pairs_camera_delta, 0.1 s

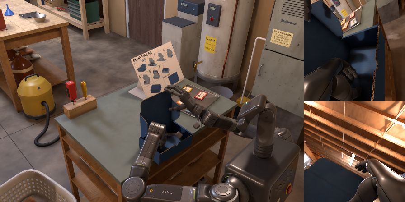R 86 -8 1393, -86 -5 51, -21 -87 -44, 96, tips 15 -12 123, 21 106 124, 4 107 125, -13 107 121, -28 105 102. L 54 241 1438, -2 83 55, -19 54 -82, 24, tips 15 -27 124, 21 -66 125, 4 -66 125, -13 -67 122, -28 -69 109. Base. Camera 1874, 2 -83 -55

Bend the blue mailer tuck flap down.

R: position x=-15 y=-2 z=+18 rotation rx=+1.4 ry=-1.4 rz=+2.1 thumb thumb_x=+0 thumb_y=+1 thumb_z=+0 index index_x=+0 index_y=+0 index_z=+0 middle middle_x=+0 middle_y=+0 middle_z=+0 ring ring_x=+0 ring_y=+0 ring_z=+0 little little_x=+0 little_y=-1 little_z=+0 | L: position x=-1 y=+13 z=+4 rotation rx=-1.4 ry=-0.1 rz=+0.3 grip=+7 thumb thumb_x=-2 thumb_y=+7 thumb_z=+1 index index_x=+0 index_y=-1 index_z=+1 middle middle_x=+0 middle_y=+0 middle_z=+0 little little_x=+0 little_y=+0 little_z=+0
